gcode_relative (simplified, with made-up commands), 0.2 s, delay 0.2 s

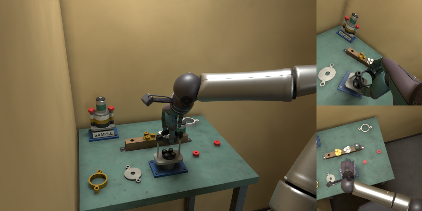R 483 41 139, 0 0 -100, 96 -27 0, 52, tips 15 14 124, 21 80 125, 3 81 125, -12 74 122, -28 76 109. Base. Camera -135 406 585, 80 -42 -43, -45 -89 2

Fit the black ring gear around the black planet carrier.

G91 G1 X0.2 Y0.6 Z-4.8 A0.0 B0.0 C0.0 S37.0
